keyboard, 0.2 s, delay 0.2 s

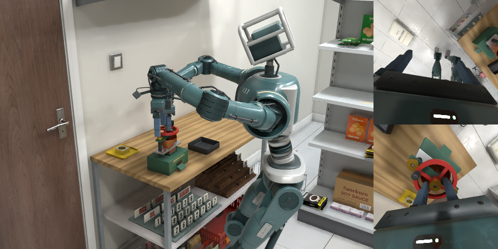R -94 694 1797, 0 100 0, 33 0 -94, 37. L -101 550 1418, 0 100 0, 11 0 99, 110. Base. Camera 904, 0 35 93, 100 0 0

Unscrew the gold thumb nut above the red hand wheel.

R> e23
